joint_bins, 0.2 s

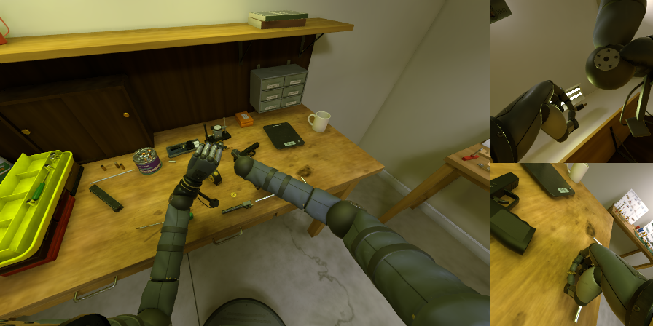R joints 53 5 -71 72 17 -106 110, 578 -52 8, -1 1 -100, 56 -83 -1, 1, tips 17 34 106, 19 56 108, 6 44 67, -10 41 59, -22 40 53. L joints 4 -2 1 101 136 -51 -167, 549 108 270, 91 -24 34, 42 52 -74, 0, tips 18 -37 106, 19 -51 108, 7 -45 65, -10 -42 58, -22 -41 53. Torso joints 802. Head 3 46. Camera 131 5 614, 69 4 -72, 5 -100 0

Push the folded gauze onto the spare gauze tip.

129 143 136 161 135 129 116 0 128 128 128 128 128 128 128 128 128 128 128 128 128 128 128 128 128 128 128 128 128 128 0 128 128 128 128 128 128 128 128 128 128 128 128 128 128 128 128 128 128
